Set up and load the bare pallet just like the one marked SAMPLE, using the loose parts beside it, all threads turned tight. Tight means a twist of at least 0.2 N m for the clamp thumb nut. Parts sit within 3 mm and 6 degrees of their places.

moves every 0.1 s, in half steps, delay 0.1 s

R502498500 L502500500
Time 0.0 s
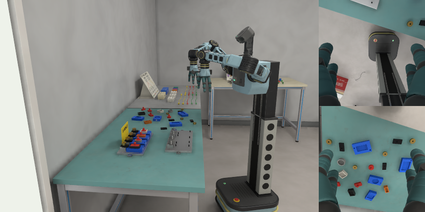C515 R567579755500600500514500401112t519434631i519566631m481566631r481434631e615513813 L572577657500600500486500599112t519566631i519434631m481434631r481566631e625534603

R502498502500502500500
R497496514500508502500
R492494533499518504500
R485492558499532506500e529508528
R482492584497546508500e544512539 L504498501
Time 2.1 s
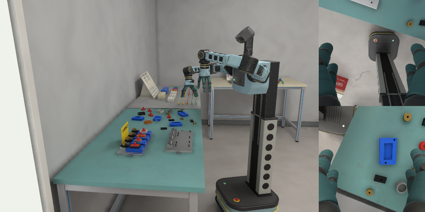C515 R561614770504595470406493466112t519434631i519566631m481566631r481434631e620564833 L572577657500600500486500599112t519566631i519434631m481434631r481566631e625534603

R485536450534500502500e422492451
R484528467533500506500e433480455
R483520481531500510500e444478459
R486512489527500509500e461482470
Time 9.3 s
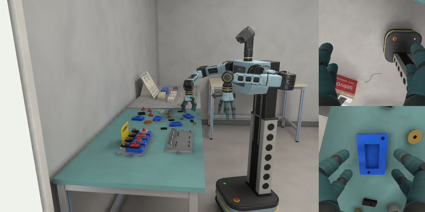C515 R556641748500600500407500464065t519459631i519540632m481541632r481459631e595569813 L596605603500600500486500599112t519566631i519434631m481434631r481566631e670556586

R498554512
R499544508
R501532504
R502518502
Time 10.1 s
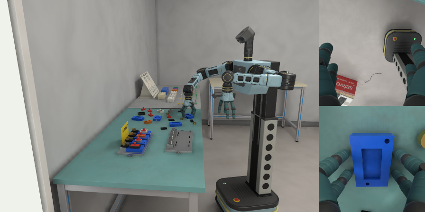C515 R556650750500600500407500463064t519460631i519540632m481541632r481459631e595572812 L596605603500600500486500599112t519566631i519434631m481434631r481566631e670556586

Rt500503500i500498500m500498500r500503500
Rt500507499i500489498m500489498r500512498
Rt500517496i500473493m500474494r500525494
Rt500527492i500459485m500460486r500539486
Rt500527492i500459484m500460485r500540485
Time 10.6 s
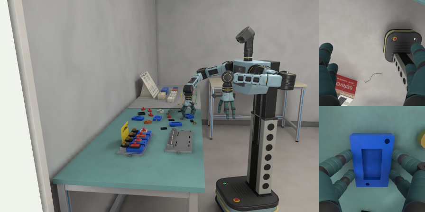C515 R556650750500600500407500463052t519467630i519535631m481534631r481466631e596572812 L596605603500600500486500599112t519566631i519434631m481434631r481566631e670556586

hold
Rt500525493r500538486
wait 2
R504488499500492500500
R507472495500482500500e494482499
R511446486500464500500
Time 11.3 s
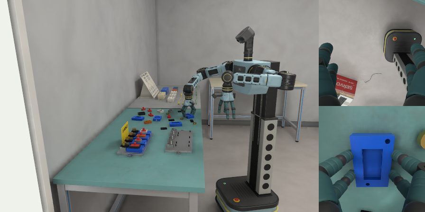C515 R556648749500600499409500460051t519467630i519534631m481534631r481467631e595571812 L596605603500600500486500599112t519566631i519434631m481434631r481566631e670556586

R517422477502444500500
R524410470502424500500
R527412464500408500500
R527432462500408498500
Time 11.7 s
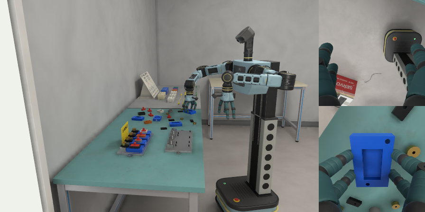C515 R559635745499600500429499429051t519467630i519534631m481534631r481467631e594566812 L596605603500600500486500599112t519566631i519434631m481434631r481566631e670556586

R523454466500416498500
R519476475500434498500
R513488484500454500500
R510494492500474500500
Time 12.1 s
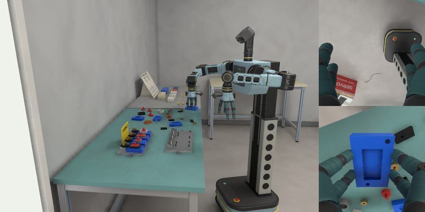C515 R562630740500600500463500407051t519467630i519534631m481534631r481467631e592564810 L596605603500600500486500599112t519566631i519434631m481434631r481566631e670556586

hold
hold
R502500500
hold
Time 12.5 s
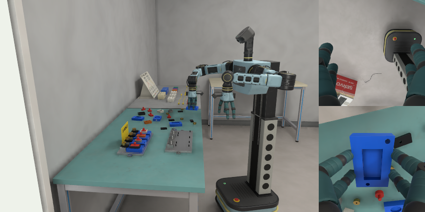C515 R563630739500600500468500405051t519467630i519534631m481534631r481467631e592564810 L596605603500600500486500599112t519566631i519434631m481434631r481566631e670556586

hold
B502501503
B509503511
B519507522
B529511533
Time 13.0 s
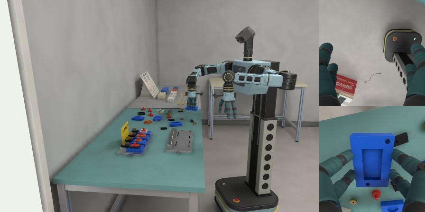C515 R560629736499600500470500405051t519467630i519534631m481534631r481467631e589564808 L597605601500600500483500599112t519566631i519434631m481434631r481566631e671556585

B537515544
B543518552
B548520558
B551521562
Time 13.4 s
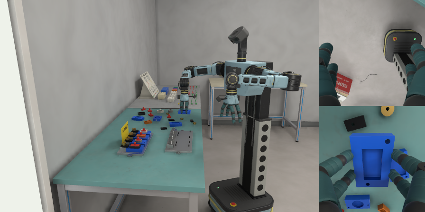C515 R539630705500600500486500401051t519467630i519534631m481534631r481467631e556564779 L598605577500600500468500595112t519566631i519434631m481434631r481566631e674556574

B552522563
B552522562
B549521560
B545519555
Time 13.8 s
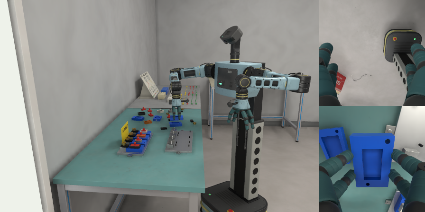C515 R523630666500600500505500400051t519467630i519534631m481534631r481467631e525564742 L605606552500600500450500587112t519566631i519434631m481434631r481566631e681556563

B539516547
B531512538
B523509527
B513505515
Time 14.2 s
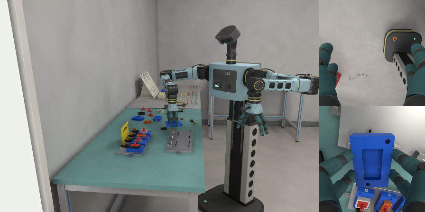C515 R517630640500600500517500401051t519467630i519534631m481534631r481467631e510564717 L612606536500600500440500580112t519566631i519434631m481434631r481566631e686556557

hold
hold
R503498505500490500500 B500500500
R504500499500478500500
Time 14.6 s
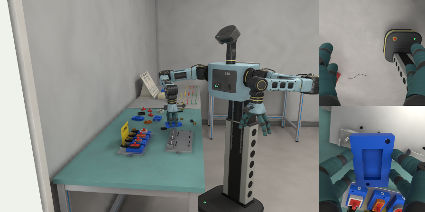C515 R517630639500600500518500402051t519467630i519534631m481534631r481467631e509564715 L613605536500600500439500580112t519566631i519434631m481434631r481566631e686556557

R508500491500456500500
R514500490500434500500
R521498494500412500500
R527498495500396500500
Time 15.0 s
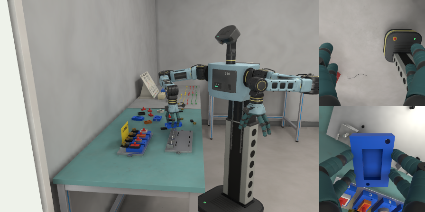C515 R519630637500600500548500412051t519467630i519534631m481534631r481467631e508564713 L612606535500600500439500579112t519566631i519434631m481434631r481566631e686556557

R528498493500386500500e498490479
R528500489500382500500
R527500489500380500500
R528498489500378500500
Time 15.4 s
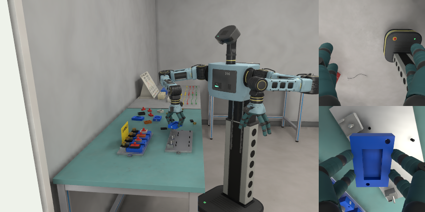C515 R523630635500600500591500459051t519467630i519534631m481534631r481467631e508563710 L613605535500600500439500579112t519566631i519434631m481434631r481566631e686556557

R528498491500378500500
R528498491498378500500
R528498491498378500500e499492482
R528498489500378500500
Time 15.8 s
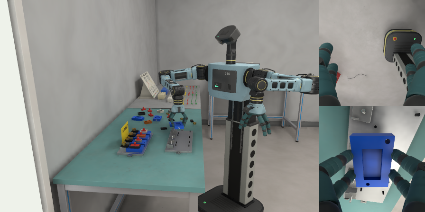C515 R528630633500600500597500525051t519467630i519534631m481534631r481467631e508563707 L613605535500600500439500580112t519566631i519434631m481434631r481566631e686556557

R528498489500378500500
R528500489500380500500
R526506491500384500500
R524514492500390500500
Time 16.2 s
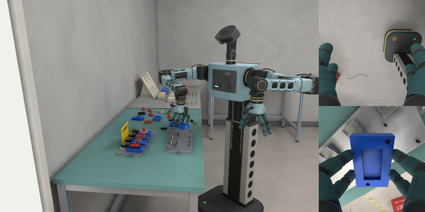C515 R532630631500600500560500580051t519467630i519534631m481534631r481467631e508562703 L613605535500600500439500580112t519566631i519434631m481434631r481566631e686556557

R521536494498406500500e502506480
R517558495498426500500e504516480
R511562498498452500500
R506554501
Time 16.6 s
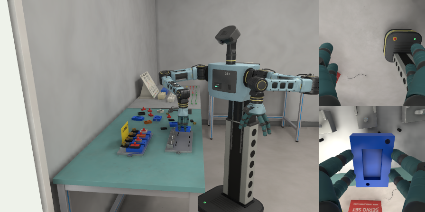C515 R535636630500600500522500598051t519467630i519534631m481534631r481467631e509563701 L613605535500600500439500579112t519566631i519434631m481434631r481566631e686556557

R504534503
hold
hold
R500500502
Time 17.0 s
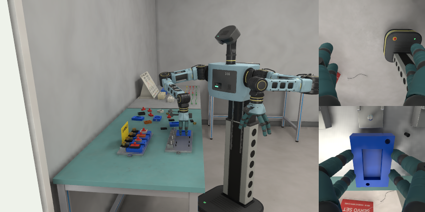C515 R535642630500600499515501599051t519467630i519534631m481534631r481467631e509566699 L613605535500600500439500580112t519566631i519434631m481434631r481566631e686556557

hold
R500498502500498500500
hold
hold
hold
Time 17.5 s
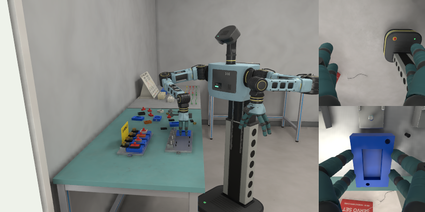C515 R535642630500600499514500599051t519467630i519534631m481534631r481467631e509566699 L613605535500600500439500580112t519566631i519434631m481434631r481566631e686556557

R502504502502500502500
R502508502502498502500
R502512502502498502500
R499512504
R501514504
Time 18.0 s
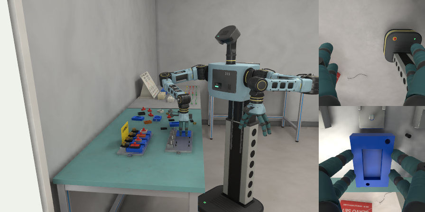C515 R535643630499600500513500599051t519467630i519534631m481534631r481467631e509567698 L613605535500600500439500580112t519566631i519434631m481434631r481566631e686556557

R501516504
R501516504
R501516504
hold
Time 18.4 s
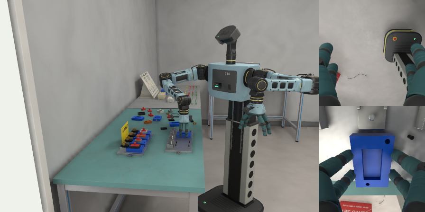C515 R535646630499600500513500599051t519467630i519534631m481534631r481467631e510568698 L613606535500600500439500580112t519566631i519434631m481434631r481566631e686556557

R501506504
hold
hold
Rt500519496i500468491m500469491r500530491
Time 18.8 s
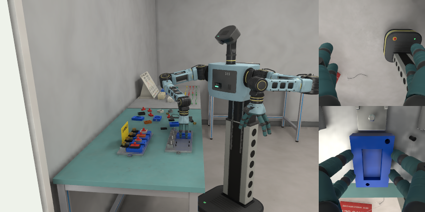C515 R535647630499600500513500599052t519467630i519534631m481534631r481466631e510568698 L613606535500600500439500579112t519566631i519434631m481434631r481566631e686556557

Rt500507499i500489498m500489498r500511498
Rt500499500i500501500m500501500r500499500
Rt500497500i500503500m500503500r500497500
Rt500497500i500504500m500504500r500497500
hold
R500500502i500502500
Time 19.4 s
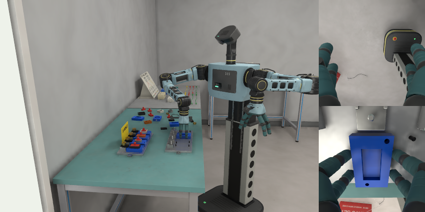C515 R535647630499600500513500599058t519463630i519538631m481537631r481463631e510569698 L613605535500600500439500580112t519566631i519434631m481434631r481566631e686556557

hold
hold
Rt500499500r500499500
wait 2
R501486504
R499470508500502500500t500497500i500502500m500503500r500497500
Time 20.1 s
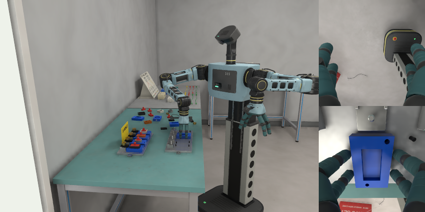C515 R535647630499600501513500599061t519462630i519539631m481538631r481462631e510568698 L613605535500600500439500580112t519566631i519434631m481434631r481566631e686556557

R491440525500510500500
R483418546500518500500i500502500m500502500
R471414578500532500500
R460426607500542500500t500500501
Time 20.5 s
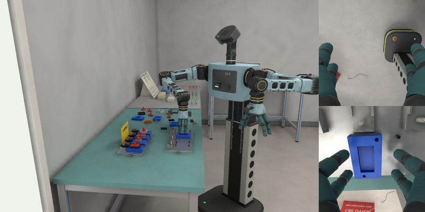C515 R533636636499600500521500598065t519459630i519540631m481541631r481459631e508563706 L613606535500600500439500580112t519566631i519434631m481434631r481566631e686556557

R452450629502552500500
R447472643502558500500
R444488648502560498500
R443496652502562498500
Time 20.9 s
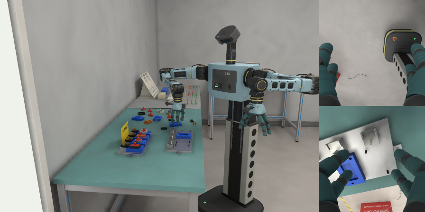C515 R524630657499600500549501587065t519459631i519541631m481541631r481459631e512560731 L613605536500600500439500580112t519566631i519434631m481434631r481566631e686556557

R443500652502562498500
R445500655502562500500
R445500655502562500500
R443502654502562500500
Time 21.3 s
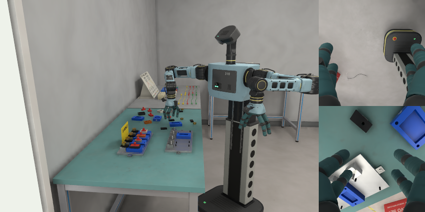C515 R515629680500600500575500566065t519459631i519541631m481541631r481459631e526559755 L613605536500600500439500579112t519566631i519434631m481434631r481566631e686556557

R443504654502564500500
R443510654502564500500e606492575 Le498498500
R443516654502564500500e599496559
R443524654502562500500e587500545
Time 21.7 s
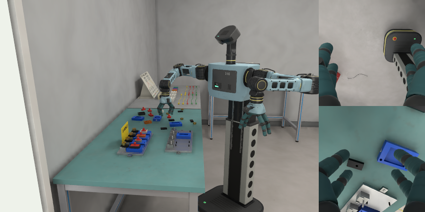C515 R507630701500600500592500540065t519459631i519541631m481541631r481459631e539557766 L613605536500600500439500579112t519566631i519434631m481434631r481566631e686556556

R443528654502562500500
R445530653502562500500
R450528641502558500500
R456526626502550502500
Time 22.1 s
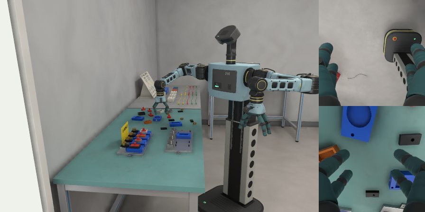C515 R497635725501600500600499507065t519459631i519541631m481541631r481459631e552557772 L612605536500600500439500580112t519566631i519434631m481434631r481566631e686556556

R466520597502538502500e517502507
R477516569502528502500e509504504
R488508541e504504501
Re504500503
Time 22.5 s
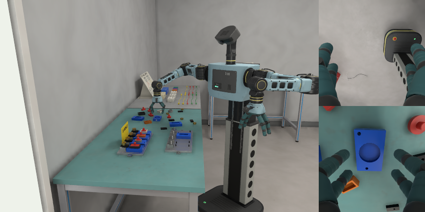C515 R491638740500600500599500485065t519459631i519541631m481541631r481459631e555557773 L612605536500600500439500579112t519566631i519434631m481434631r481566631e686557556

hold
hold
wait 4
R502500498
hold
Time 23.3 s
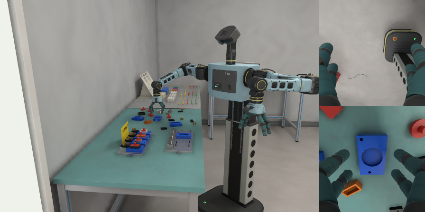C515 R491638741500600500599500484065t519459631i519541631m481541631r481459631e555556773 L612605536500600500439500580112t519566631i519434631m481434631r481566631e686556556

hold
hold
R501518496
R499538492
R500552490
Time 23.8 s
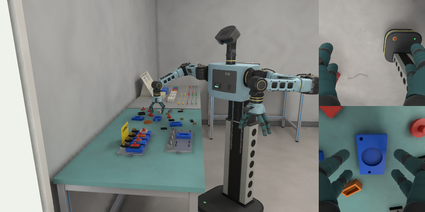C515 R491639741500600500599500484065t519459631i519541631m481541631r481459631e555556773 L612605536500600500439500580112t519566631i519434631m481434631r481566631e686556556

R499552492
R501542494
R500530498
R502518500
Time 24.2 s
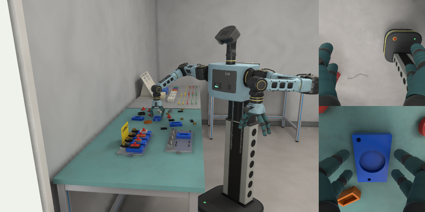C515 R491647739500600500599500484065t519459631i519541631m481541631r481459631e551557771 L612605536500600500439500580112t519566631i519434631m481434631r481566631e686556556

hold
hold
Rt500506500i500494500m500494500r500507500
Rt500502500i500496500m500496500r500505500
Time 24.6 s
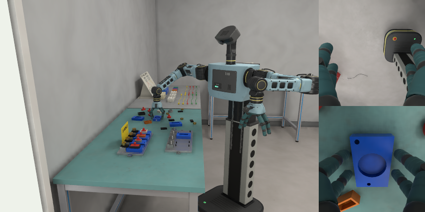C515 R491650739500600500599500484065t519459631i519540631m481541631r481459631e549557771 L612605536500600500439500579112t519566631i519434631m481434631r481566631e686556556

Rt500511498i500482498m500482498r500518498
Rt500505500i500495500m500495500r500505500
Rt500501500i500499500m500498500r500502500
Rt500511499i500483497m500482497r500518497
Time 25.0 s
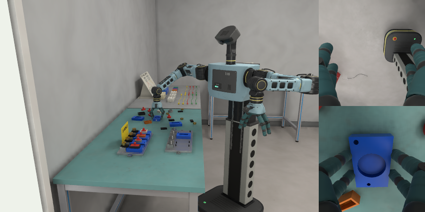C515 R491650739500600500599500484054t519464631i519535631m481535631r481465631e549557771 L612605536500600500439500580112t519566631i519434631m481434631r481566631e686556556

Rt500522495i500467490m500467490r500534490
Rt500528492i500458484m500458484r500542484
hold
R502498500
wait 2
R502484498
R505466493500498500500
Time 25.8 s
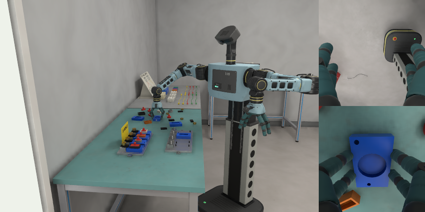C515 R491649739500600500599500484051t519467631i519534631m481534631r481467631e550557771 L612605536500600500439500580112t519566631i519434631m481434631r481566631e686556556

R511436476498492500500e523500506
R517410452498484500500e523504508
R529404418500470500500
R537412389500460500500
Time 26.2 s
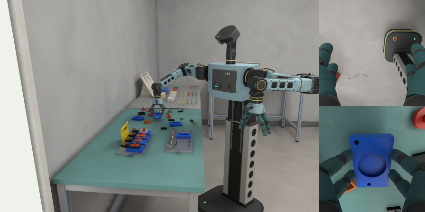C515 R492639734500600500599500490051t519467631i519534631m481534631r481467631e553557772 L612605536500600500439500579112t519566631i519434631m481434631r481566631e686556556

R545438364500452498500
R550464351500448498500
R551484345500444498500
R553492343498444500500
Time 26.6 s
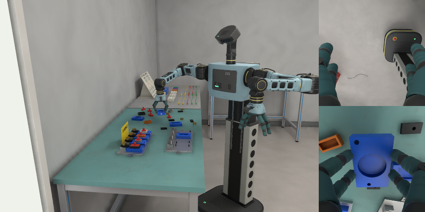C515 R500630710500600501598500519051t519467631i519534631m481534631r481467631e545557769 L612605536500600500439500580112t519566631i519434631m481434631r481566631e686556556

R554496341498442500500
R556498341498442500500
R556500341498442498500
R556500340498444498500e390506380
